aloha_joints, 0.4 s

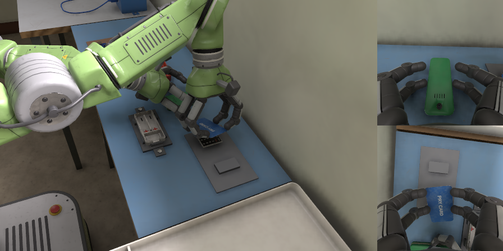R joints -9 12 73 27 41 -149 -126, 578 -202 51, 0 -31 -95, -99 -12 4, 39, tips 18 -30 131, 18 25 131, -18 27 131, -18 -27 131. L joints -38 -29 83 47 -21 -65 155, 597 -36 22, 85 0 -53, 0 -100 0, 50, tips 18 33 134, 18 -32 133, -18 -32 133, -18 32 133. Torso joints 570. Base. Camera 332 -585 513, 32 63 -71, 92 -40 5
[-0.658, -0.503, 1.440, 0.812, -0.373, -1.139, 2.702, 0.39, 0.018, 0.033, 0.134, 0.018, -0.032, 0.133, -0.018, -0.032, 0.133, -0.018, 0.032, 0.133, -0.149, 0.206, 1.275, 0.467, 0.719, -2.600, -2.191, 0.31, 0.018, -0.030, 0.131, 0.018, 0.025, 0.131, -0.018, 0.027, 0.131, -0.018, -0.027, 0.131, 0.570, 0.000, 0.000, 0.000]

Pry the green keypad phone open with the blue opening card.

[-0.657, -0.506, 1.441, 0.814, -0.372, -1.137, 2.701, 0.34, 0.018, 0.032, 0.131, 0.018, -0.028, 0.131, -0.018, -0.029, 0.130, -0.018, 0.029, 0.130, -0.149, 0.206, 1.275, 0.467, 0.719, -2.601, -2.190, 0.19, 0.018, -0.026, 0.130, 0.018, 0.020, 0.128, -0.018, 0.020, 0.128, -0.018, -0.020, 0.129, 0.570, 0.000, 0.000, 0.000]
